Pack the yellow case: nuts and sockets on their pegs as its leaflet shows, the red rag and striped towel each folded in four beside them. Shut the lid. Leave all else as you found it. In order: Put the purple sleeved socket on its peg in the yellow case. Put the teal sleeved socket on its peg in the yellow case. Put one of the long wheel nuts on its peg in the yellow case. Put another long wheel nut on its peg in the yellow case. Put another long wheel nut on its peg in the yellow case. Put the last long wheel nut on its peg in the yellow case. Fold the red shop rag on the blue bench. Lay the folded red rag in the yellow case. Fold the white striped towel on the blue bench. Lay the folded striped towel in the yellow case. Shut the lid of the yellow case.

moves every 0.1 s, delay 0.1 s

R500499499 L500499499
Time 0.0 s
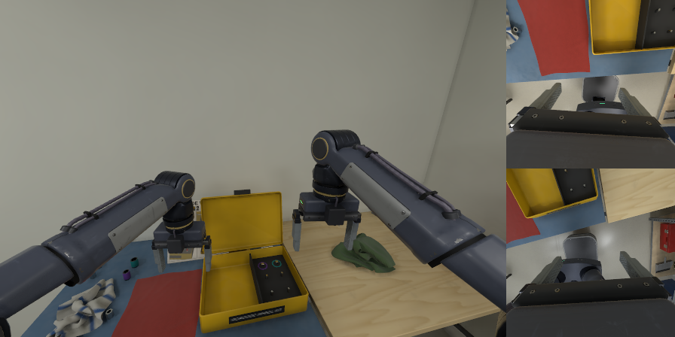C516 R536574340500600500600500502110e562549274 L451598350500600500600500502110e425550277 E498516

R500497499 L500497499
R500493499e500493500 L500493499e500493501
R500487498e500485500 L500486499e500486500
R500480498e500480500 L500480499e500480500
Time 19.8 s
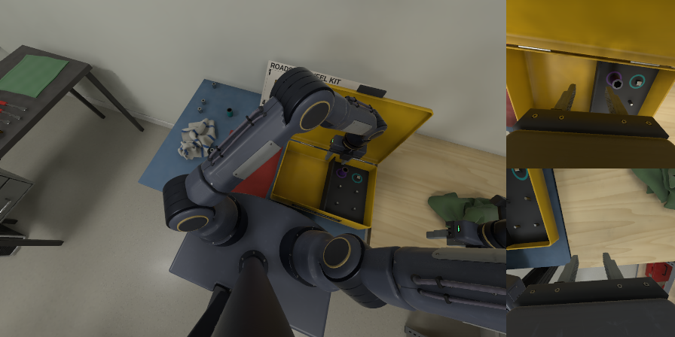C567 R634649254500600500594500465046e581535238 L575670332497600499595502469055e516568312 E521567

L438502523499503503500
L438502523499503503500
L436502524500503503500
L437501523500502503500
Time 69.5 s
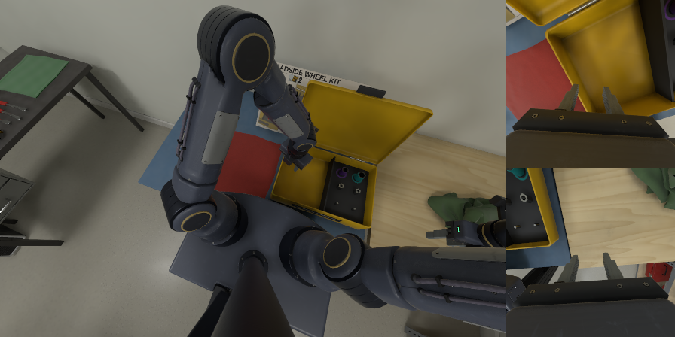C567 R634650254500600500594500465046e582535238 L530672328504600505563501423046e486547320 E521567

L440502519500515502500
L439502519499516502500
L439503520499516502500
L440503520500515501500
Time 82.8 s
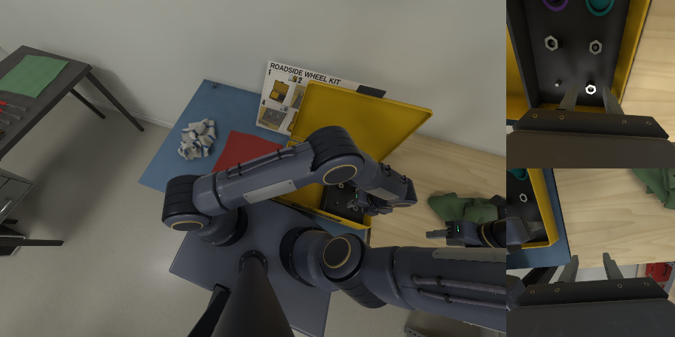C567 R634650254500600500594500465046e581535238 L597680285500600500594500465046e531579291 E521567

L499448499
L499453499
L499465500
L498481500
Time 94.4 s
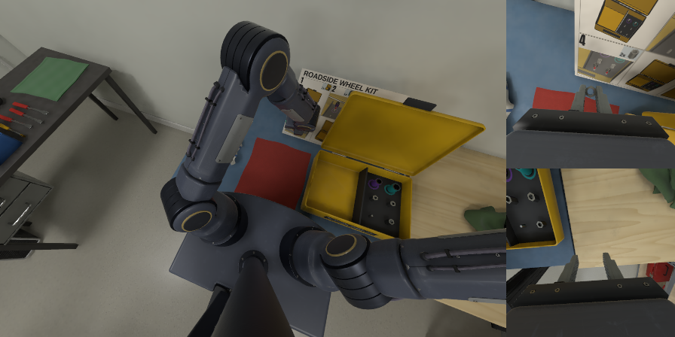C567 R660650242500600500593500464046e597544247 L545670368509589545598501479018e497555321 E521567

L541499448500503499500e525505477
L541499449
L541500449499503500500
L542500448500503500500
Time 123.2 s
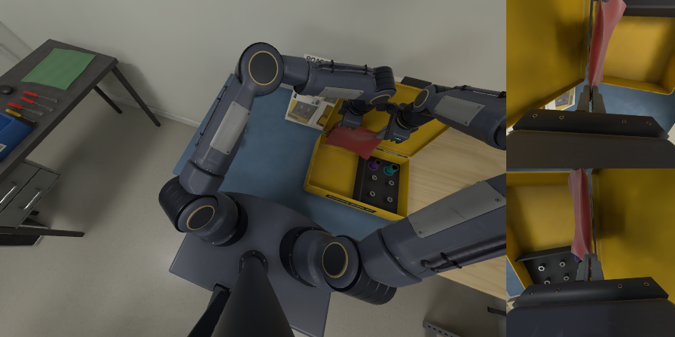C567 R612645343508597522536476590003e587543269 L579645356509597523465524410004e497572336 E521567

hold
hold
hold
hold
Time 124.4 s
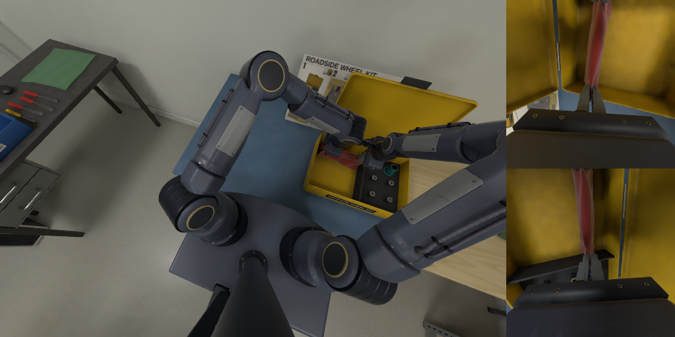C567 R606672331511595529534469589003e588548277 L574672344511595529465531411004e500576337 E521567

R489527472496500501500 L488527472496500501500
R491526479495500502500 L491525480496500502500
R492526482495500502500 L492526482496500502500
R493526484496500502500 L493527483496500502500
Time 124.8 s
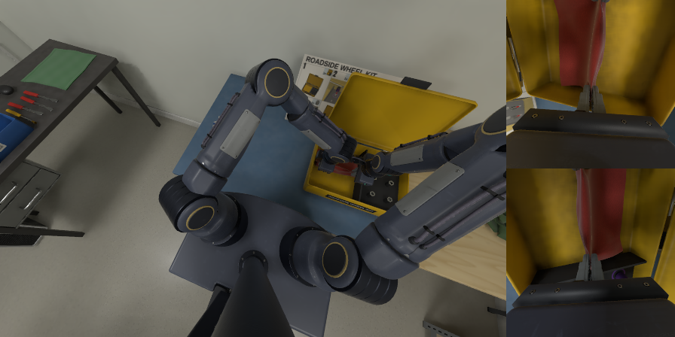C567 R602685320509597523535475590003e589552283 L570685333509597524465525410004e504580336 E521567

R493525485496500501500 L493526484495500501500
R494522486496501501500 L494522487496500501500
R496512492 L495512493
R498504496
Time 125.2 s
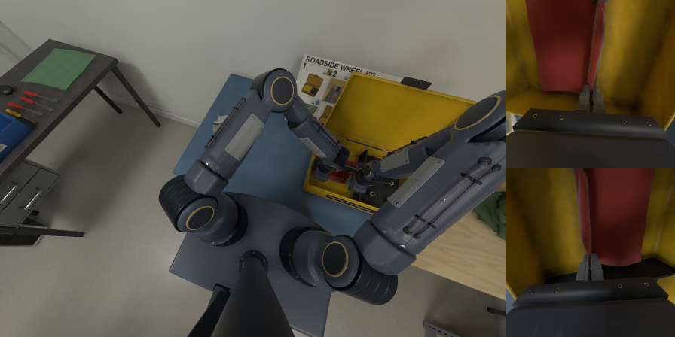C567 R600695314507598518536481591004e590559290 L567695327507598518465519408004e507586336 E521567

hold
hold
hold
hold
R498501497498500501520 L500499498498500500520
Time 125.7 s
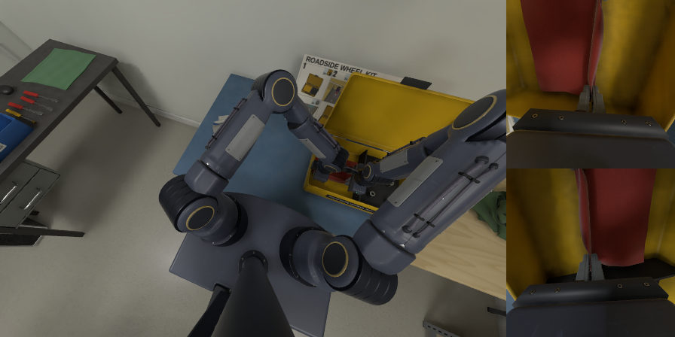C567 R600695314507598518536480591004e590560291 L567695327507598518465519408004e507587337 E521567

R497500494496500502500 L500498495496500501500
R496501491493500503500 L497499492493500503500
R494502487490500504500 L495500488490501504500
R493501483490500504500 L493501483490500503500e493513510
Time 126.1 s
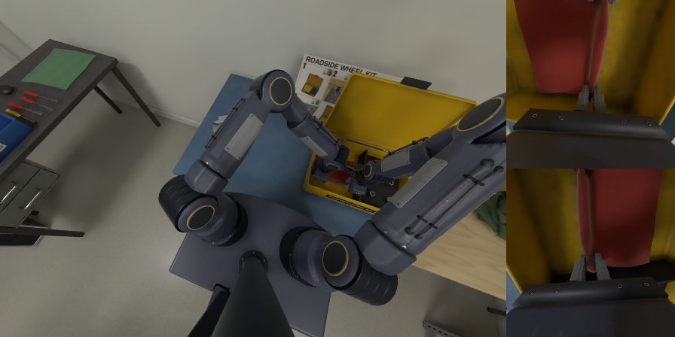C567 R599695311504599511536488592024e591560290 L567695324504599510464511407015e506588338 E521567

R492496481491500503500 L492498480492500503500
R493483486e496486489 L493483485495500502500
R497467493498500501500e492475477 L496467494
R499453497e490467464 L497453499499500500500
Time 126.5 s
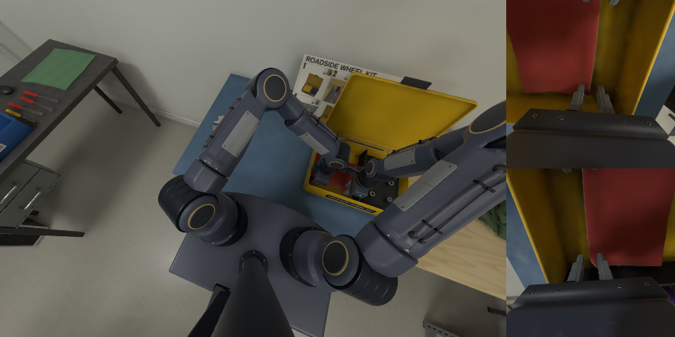C567 R596691305500600501536499593024e592558286 L564691318500600500464500407024e503590340 E521567

R500446500e489466457 L498447500
R500452500e490473462 L499453501
R500465500e492483471 L498465500
R499482500e496492485 L499481500
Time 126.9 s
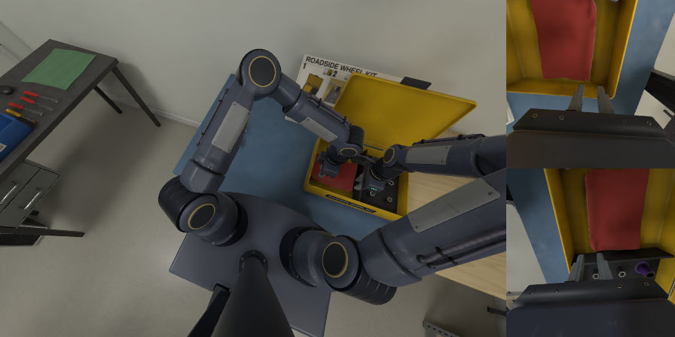C567 R597669305500600501537500593024e586542267 L564669319500600500464500407024e496577340 E521567

R499493500 L499493500
hold
hold
R499499500
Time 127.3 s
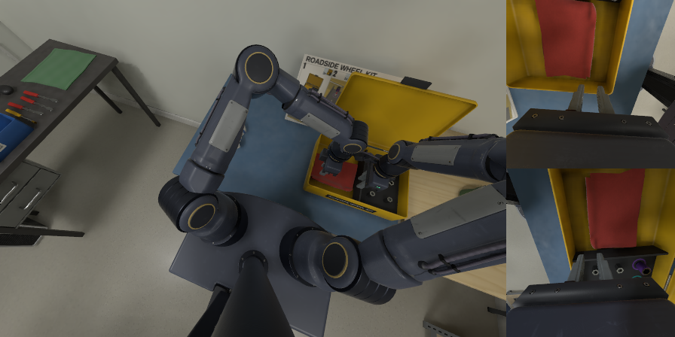C567 R597667305500600500537500593024e586542266 L564667319500600500464499407024e496576340 E521567

hold
R498499500
R497499501
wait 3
B501503500
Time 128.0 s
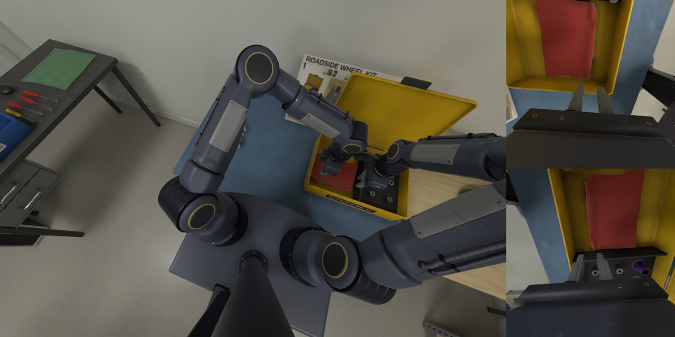C567 R597667306500600500537500593024e586542266 L564667318500600500464499407024e496576340 E521567

B504514500
L498499500 B508528500
B511542500
B514551500
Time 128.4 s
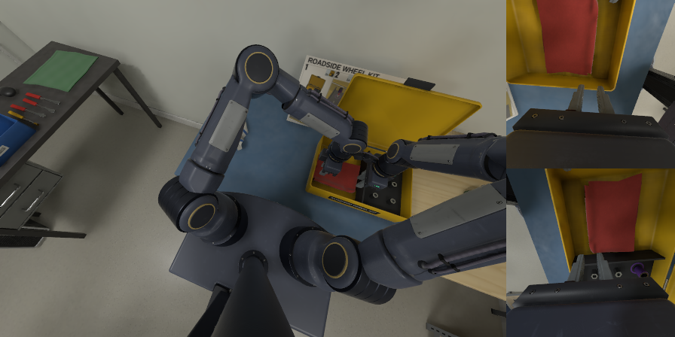C567 R596668306499600501537500593024e584542267 L563667319499600500464500407024e494576341 E521567

B515555500
B515556500
B514551500
R500499498 B512543500
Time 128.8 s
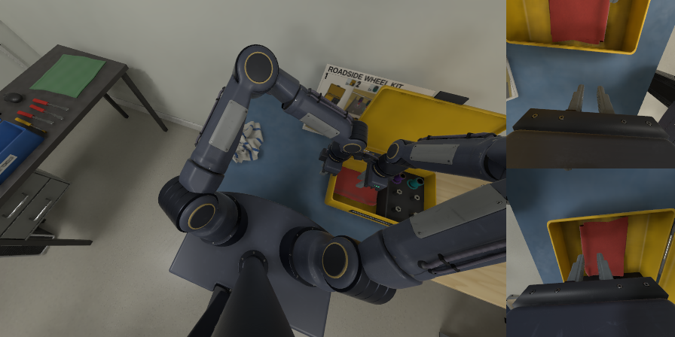C567 R597667305500600500537500593024e584542267 L564667318500600499464499407024e494576341 E521567

B509532500
B504517500
hold
hold
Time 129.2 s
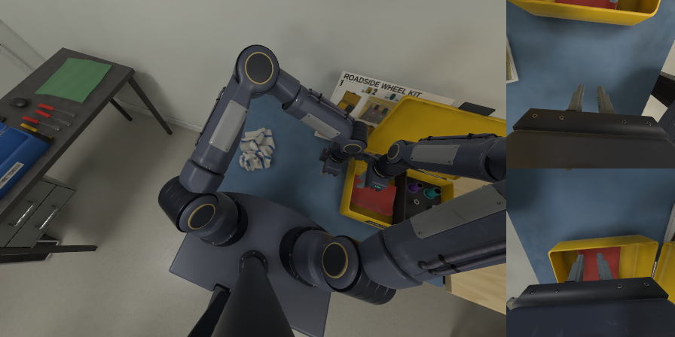C567 R597667305500600500537500593024e587542265 L564667318500600499464499407024e497576339 E521567

hold
hold
hold
hold
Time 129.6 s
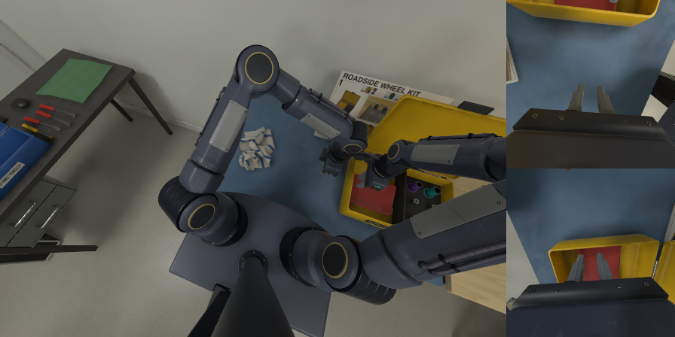C567 R597667305500600500537500593024e586542266 L564667318500600500464499407024e496576340 E521567

hold
R486500508500509500505 L483498507
R471500518500519500500 L466497515
R460500526500526500500 L452496523
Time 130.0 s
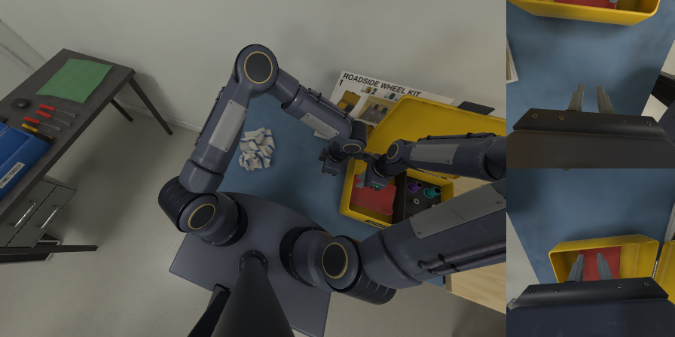C567 R595668307500600500541500591024e584542267 L561667320500600500464499407024e493575341 E521567

R457500528500529500497 L449495524e452488512
R455501529500531500500 L447495524e449489510
R454501529500531500500 L445495525e447488506
R455500529500531500500 L445495525e448488501
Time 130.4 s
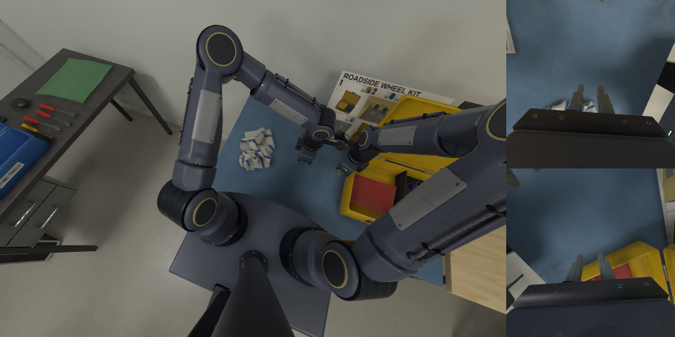C567 R575668321500600500579500562029e568542282 L538665331500600500464500407024e468568346 E521567

R455500529500531500500 L446495524e449489496
R456501529500530500500 L447495524e450490492
R456501529501530500500 L447496524e451491489
R456501529501531500500 L447496525e453492486
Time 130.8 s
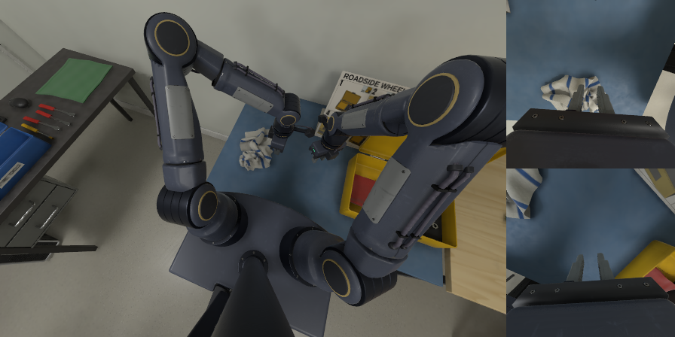C567 R558668332500600500596500526026e555545288 L518663341500600500464500407024e451564344 E521567

R456501528500531501500 L447495525e456492483
R456501529500531501500 L446495525e459492480
R456501530501531500500 L446495525e462493479
R455501529501531500500 L446495525e466495478
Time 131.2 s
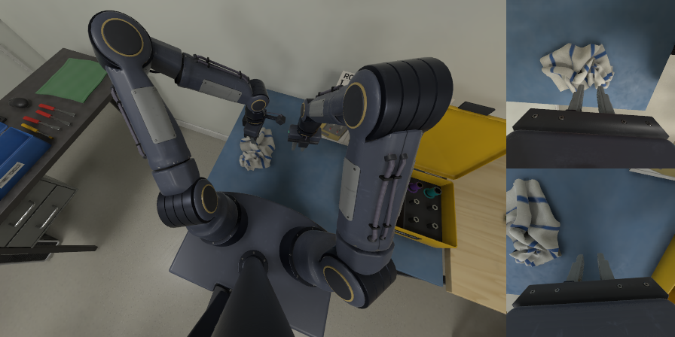C567 R537669347500600500597500474026e533553296 L492662354500600499464499407024e427559334 E521567

R456501529500531501500 L447495524e470496478
R456501529500531501500 L447495524e474497479
R457500529501531500500 L447495525e477499482
R455500529501532500500 L446495526e479501484
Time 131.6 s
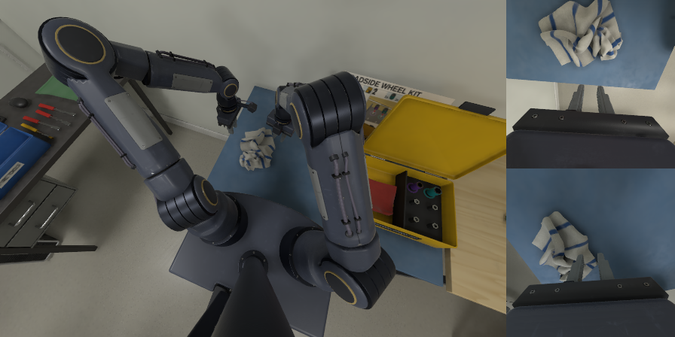C567 R521670358500600499579499439026e521560299 L472660363500600499464499407024e418558327 E521567

R456501529501531500500 L447495524e481503487
R457501530501531501500 L449495524e483504489
R460501528501529501500 L453495522e486506493
R468501522500523501500 L462496517
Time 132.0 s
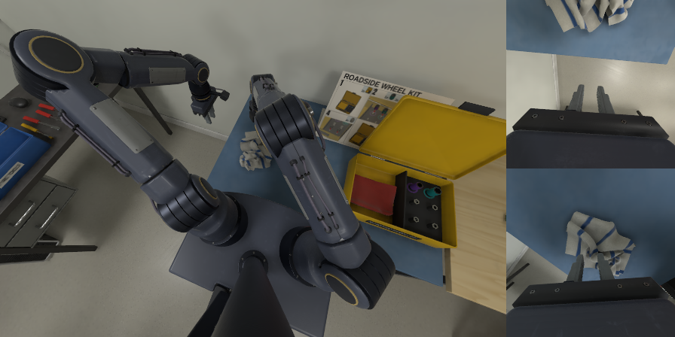C567 R502670372501600500543500410026e509575302 L449658375501600499464499407024e410559321 E521567

R475500516500518500500 L470497513
R487499508501510500500 L484498507
L496498501501500500500
hold
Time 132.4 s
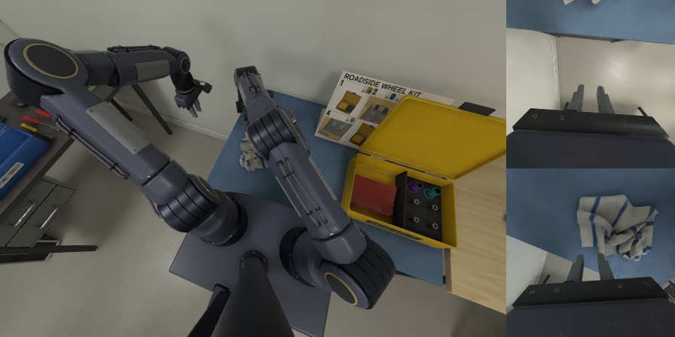C567 R491671379501600500517499402026e507587306 L436657381500600499464499407024e406561319 E521567

L501499498
hold
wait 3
R501499498
R502499497 L502499498
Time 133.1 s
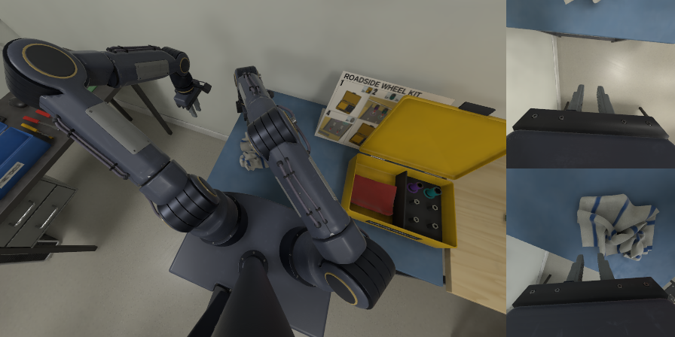C567 R491671379500600500517500402026e506587306 L436657381500600500464500407024e406561319 E521567

hold
hold
hold
R499516502500501500500
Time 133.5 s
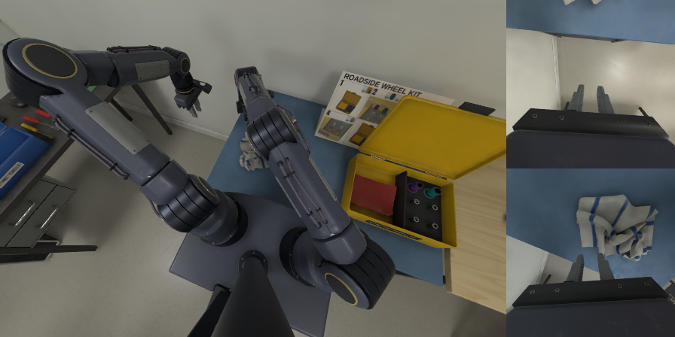C567 R491671379500600500517500402026e506586306 L436657381500600500464500407024e406560319 E521567

R496533505
R495542506500502500500
R495541506
R497534504500501501500
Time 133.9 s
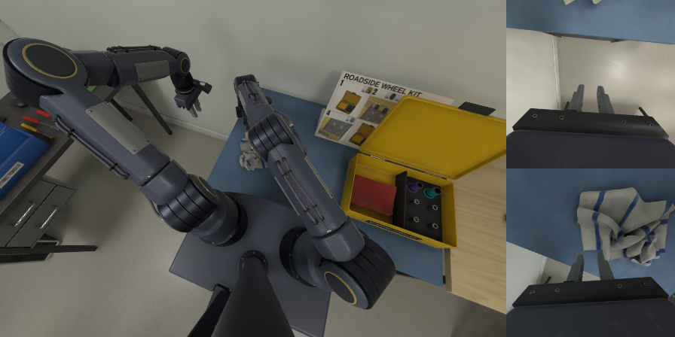C567 R490682381501600500516500401026e507596309 L436657381500600500464500407024e406560319 E521567

R499528501
R500522500
R501519498
R503512496
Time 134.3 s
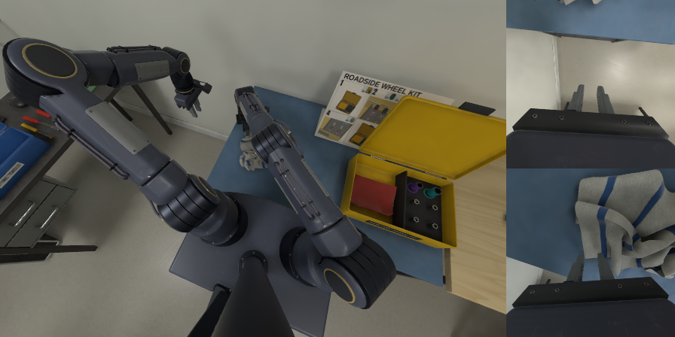C567 R489695382500600499515499401026e509608312 L436657381500600500464500407024e406560319 E521567

R505505494
R505501494
R504502495
R503502497
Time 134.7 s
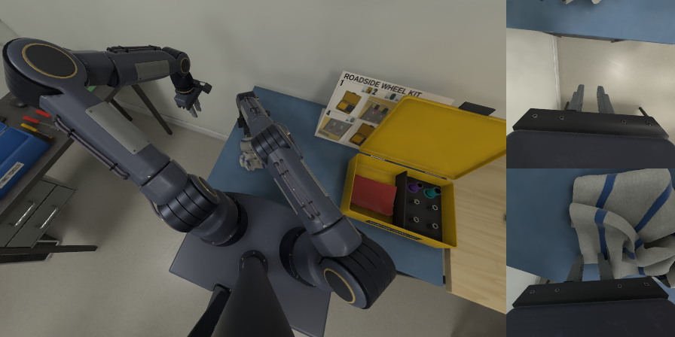C567 R490699381500600500515500401026e508607312 L436657381500600500464500407024e406560319 E521567

hold
hold
hold
R501502497500500500490
R501502498500501500490
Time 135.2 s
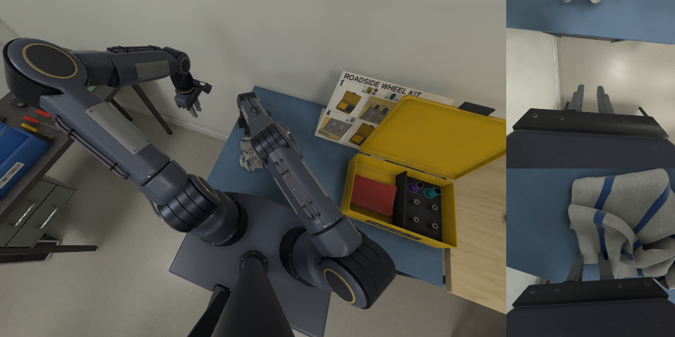C567 R490699381500600500515500401026e508607312 L436657381500600500464500407024e406561319 E521567

R501502498500502499490
hold
R501502498500500500492
R501502498500499500492
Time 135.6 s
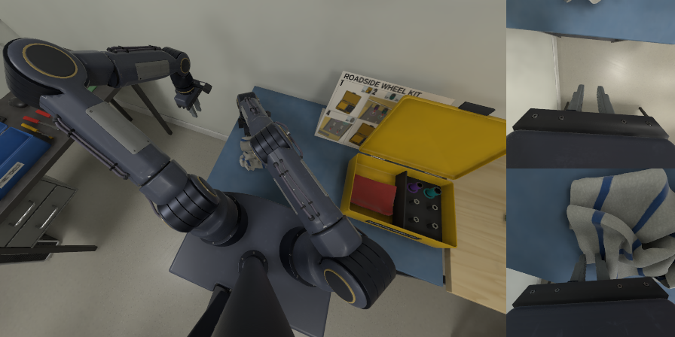C567 R490699381500600500513500401017e508607312 L436657381500600500464500407024e406560319 E521567

R501501498500499500495
R501501498500499500500
R501500498
R501499498500501500500
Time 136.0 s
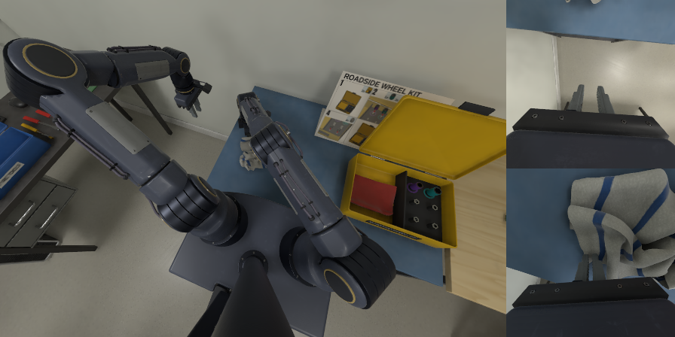C567 R490699381500600500515500401000e508606312 L436657381500600500464500407024e406561319 E521567

hold
hold
hold
R501489498
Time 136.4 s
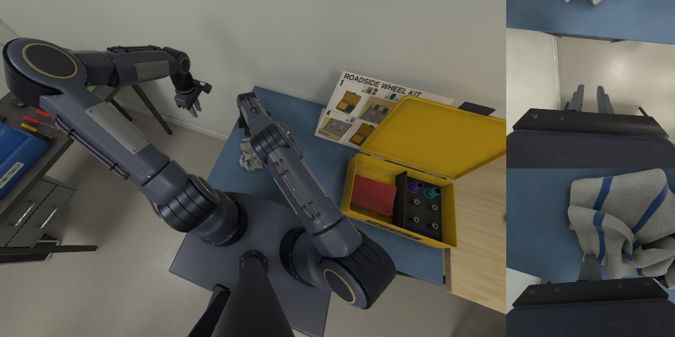C567 R490699381500600500514500401000e508606312 L436657381500600500464500407024e406560319 E521567

R501480498
R500477499
R500482499
R501489499
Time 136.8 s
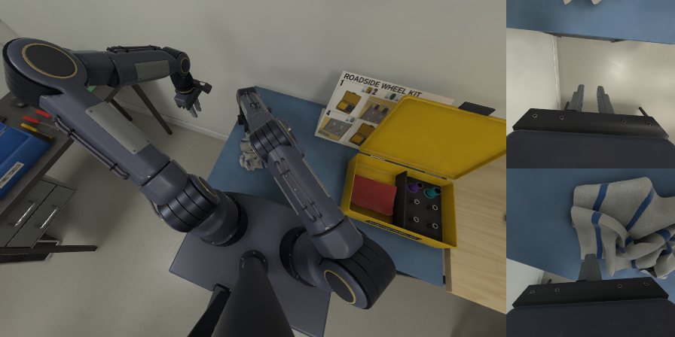C567 R490692381500600500514500401000e507601311 L436657381500600500464500407024e406560319 E521567

hold
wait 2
R500499498500500500534
hold
hold
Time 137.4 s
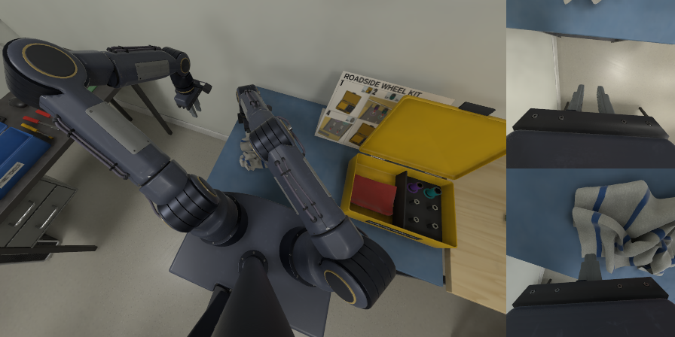C567 R491690380500600500514500401000e507600310 L436657381500600500464500407024e406560319 E521567

hold
hold
hold
R500503502500501500500
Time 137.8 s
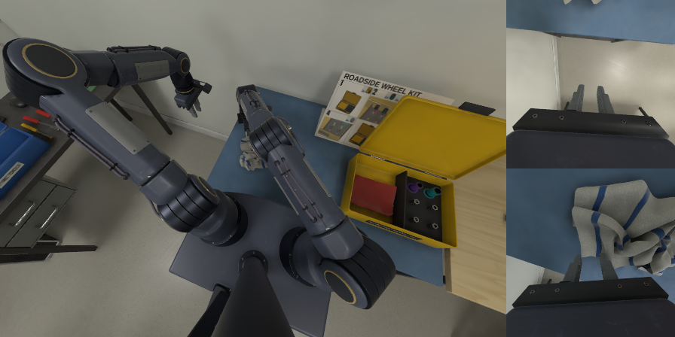C567 R490690380500600500514500401034e507600310 L436657381500600500464500407024e406560319 E521567

R497511507500503500500
R497516506500503500500
R499518503
R501513499
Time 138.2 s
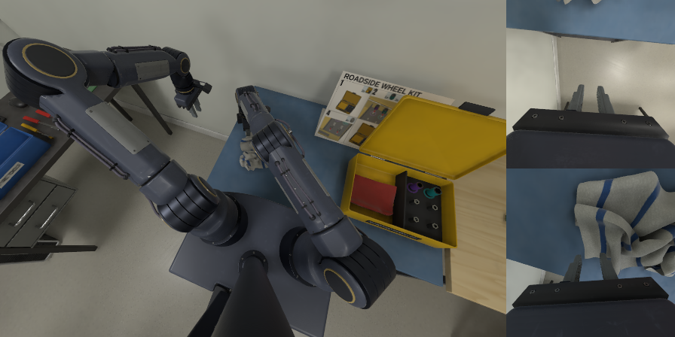C567 R489695383500600500511500401034e509607312 L436657381500600500464500407024e406560319 E521567

R503507495
R503502493
R504500492
R505501493
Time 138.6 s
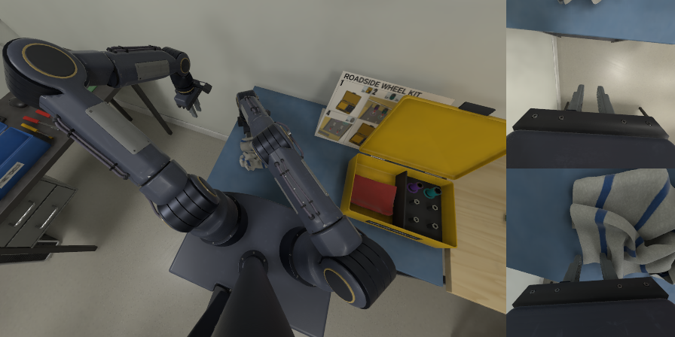C567 R490699381500600500510500401034e508607312 L436657381500600500464500407024e406560319 E521567

R503502495
R502502497e497503498
hold
hold
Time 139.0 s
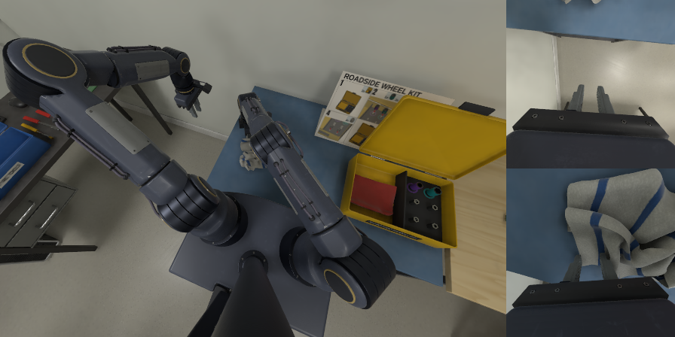C567 R491699380500600500511500401034e507606311 L436657381500600500464500407024e406560319 E521567

R501502498
hold
R501502498500501500490
R501502498500501500490
R501502498500501500490
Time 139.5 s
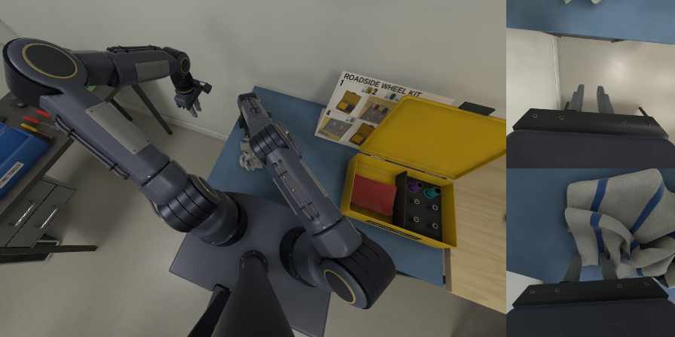C567 R491699380500600500510500400034e507606311 L436657381500600500464500407024e406560319 E521567

R501502498499500500500
R501502498500500500490
R501502498500500500490
R501502498500501500490
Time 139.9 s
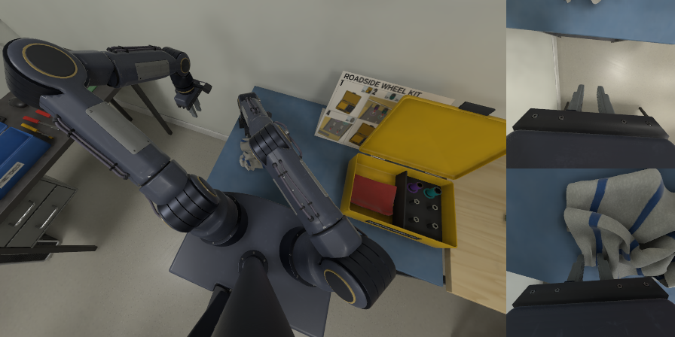C567 R491699380500600500510500400019e507606311 L436657381500600500464500407024e406560319 E521567

R501502498500502500490
R501502498500501500493
R501502498500500500495
R501502499500499500500
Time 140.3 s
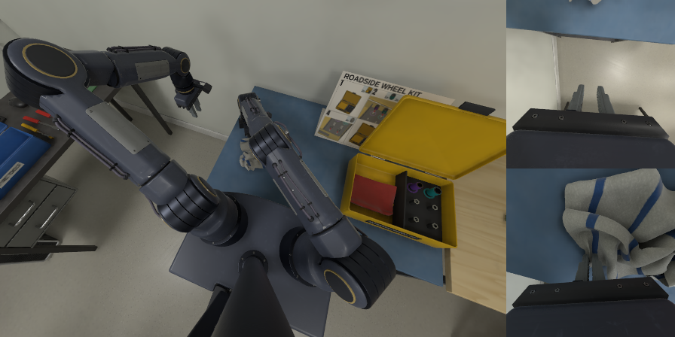C567 R491699380500600500509500400003e507606311 L436657381500600500464500407024e406560319 E521567

hold
R502501499500499500500
R502500498500500500500
R501499498
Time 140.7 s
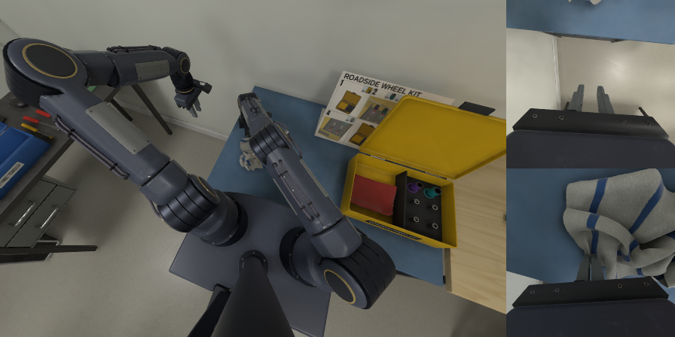C567 R491699380500600500510500400003e507606311 L436657381500600500464500407024e406560319 E521567

hold
hold
R501496499500499500500 L501498499500500500540
R502480499500494500500 L501499499500500500540
R504462499500487500500 L501499499500500500540
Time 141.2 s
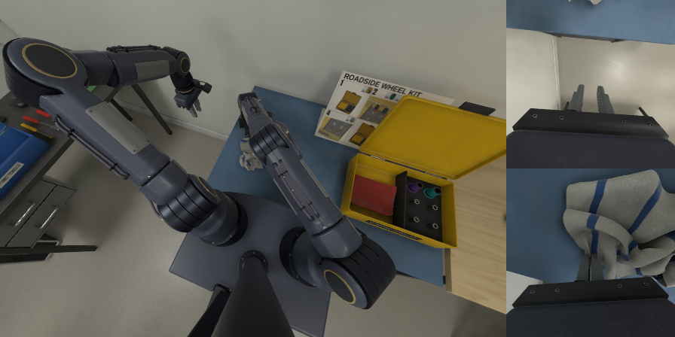C567 R491698380500600500511500401003e507605311 L436657381500600500464500407024e406560319 E521567

R506447499500481500500 L500499498500500501540
R508441498500478500500 L500499498500500501540
R512443497500475500500 L501499499501500500526
R516451496500472500500
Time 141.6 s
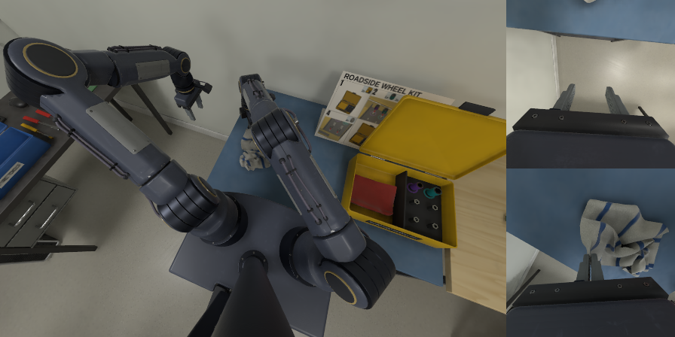C567 R494675380500600500539500408003e508590309 L436657381500600500464500407065e407560319 E521567

R519459495500471500500
R520461495500470500500
R521462494499469499500e513476493
R522465494500469499500e513477493
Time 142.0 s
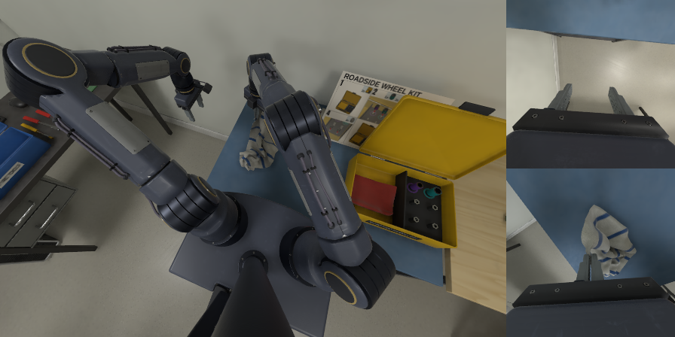C567 R502657378500600500575500434003e514575305 L436657381500600500464500407070e406560319 E521567

R522473492500470500500e515478493
R524482491500470500500
R523491490500470500500
R523497489500469500500 L503499499500499500500
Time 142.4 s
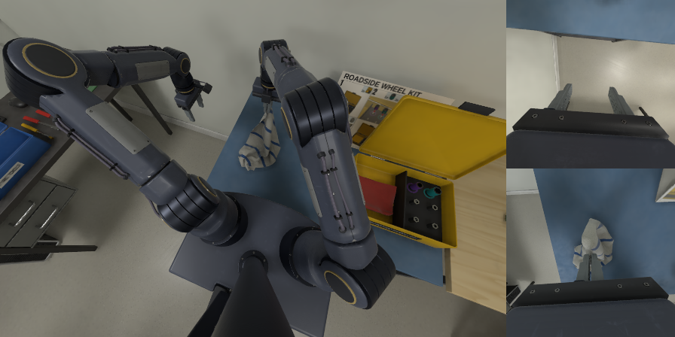C567 R513647375500600500598500480003e523562301 L436657381500600500464500407070e406560319 E521567

R522503488500470499500 L516503500500496500500
R523505487500469499500 L531507502500492500500
R523507487500470500500 L544511503500489500500
R523508487500469500500 L552513504500487500500e519513529
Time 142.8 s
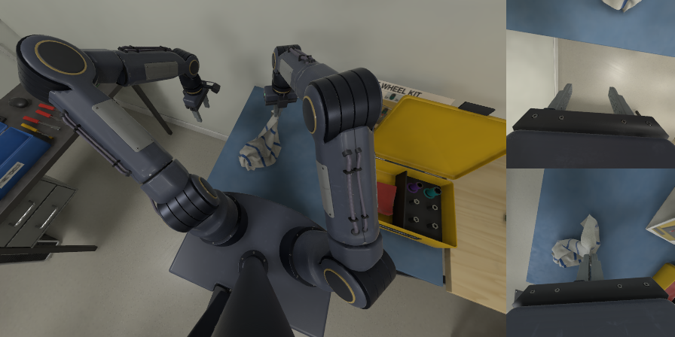C567 R521649371500600500598500519003e528558300 L445660382500600500472500404070e409561322 E521567

R523510486499470500500 L554513503500487500500e522514531
R524512485499469500500 L556513504500486500500e527514532
R526514485500469500500 L555513504500486500500e531514530
R526517484500469500500 L555514504500486500500e534515528
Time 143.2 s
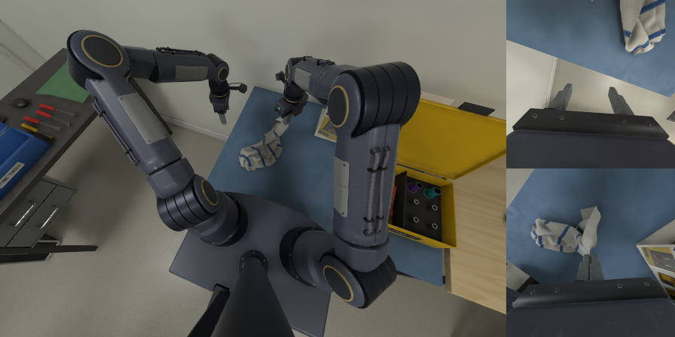C567 R531654365500600500580500560003e537554299 L468666384500600500491500400070e418567335 E521567

R526517484500470500500 L554513504501487500500e535516526
R524516486500472500500 L550512503501488500500
R519513488500477500500 L540510502500490500500
R514510490500483500500 L529507502500492500500
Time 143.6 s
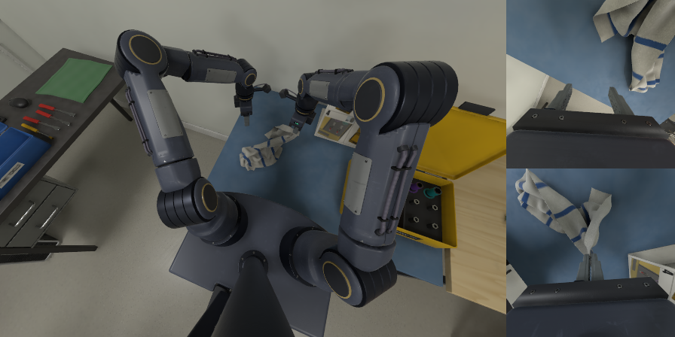C567 R542662358500600499544501590003e549553298 L492672386500600500512500401070e436574347 E521567

R508505494500490500500 L516503500
L506500499
hold
hold
